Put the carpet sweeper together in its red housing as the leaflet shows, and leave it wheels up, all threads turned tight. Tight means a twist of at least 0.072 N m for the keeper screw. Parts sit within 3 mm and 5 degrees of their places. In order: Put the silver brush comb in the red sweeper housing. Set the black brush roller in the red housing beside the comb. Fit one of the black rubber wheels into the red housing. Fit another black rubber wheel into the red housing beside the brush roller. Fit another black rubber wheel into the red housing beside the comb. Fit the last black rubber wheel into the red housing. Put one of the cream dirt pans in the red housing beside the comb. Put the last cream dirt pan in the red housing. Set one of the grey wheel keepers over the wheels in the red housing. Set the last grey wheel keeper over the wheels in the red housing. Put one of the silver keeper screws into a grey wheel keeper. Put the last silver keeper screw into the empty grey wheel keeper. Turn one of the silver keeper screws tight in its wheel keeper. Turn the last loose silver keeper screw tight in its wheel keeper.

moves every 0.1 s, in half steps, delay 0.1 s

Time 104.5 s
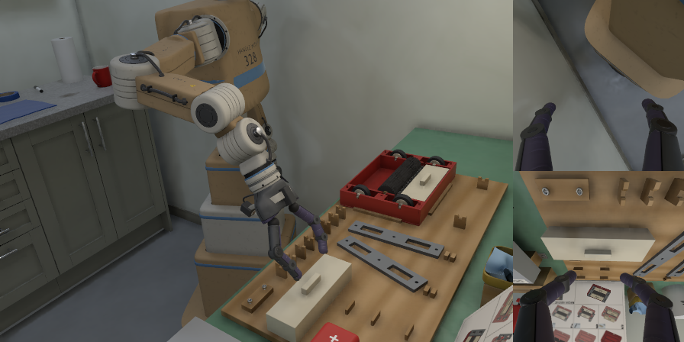C525 R513615406542584466563500577065t500459646i500541646e438542458 L499733676508600498411506454126t500575646i500426647e478609681

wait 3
R500496504
R502496506
hold
hold
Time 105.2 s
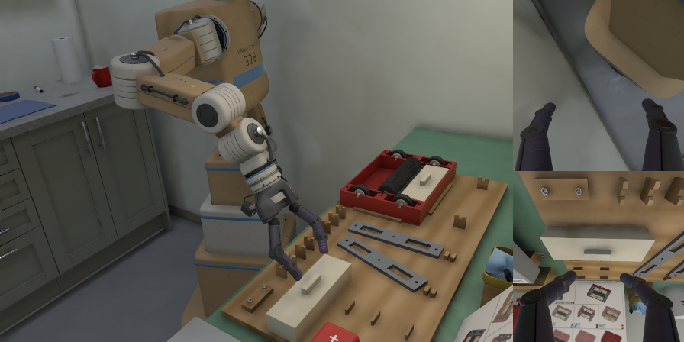C525 R513615406542584466563500577065t500459646i500541646e438542458 L499733676508600498411506454126t500575646i500426647e478609681

R498496502
hold
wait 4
R498512500
R496530498498498500500
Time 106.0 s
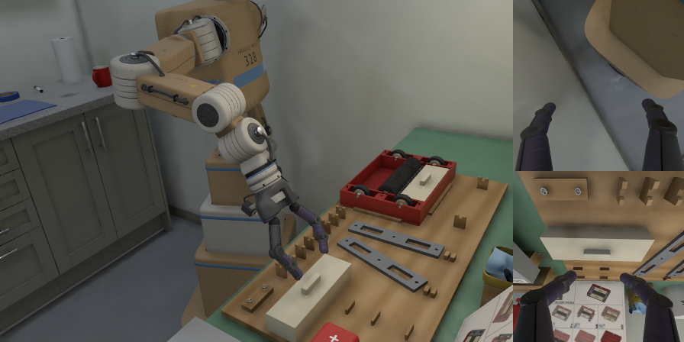C525 R513616406542584466563500577065t500459646i500541646e439542458 L499733676508600498411506454126t500575646i500426647e478609681

R494538498498496500500
R494536500500496500500
R496532500
R498524502
